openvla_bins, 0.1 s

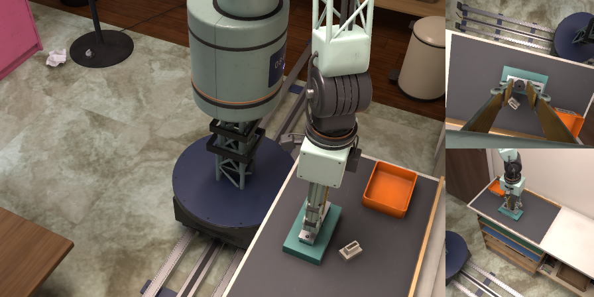R 195 139 1086, 1 70 72, 36 -67 65, 41. Base. Camera 976, -1 -69 -72

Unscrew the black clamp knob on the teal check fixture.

128 128 128 128 149 149 59 128 128 128
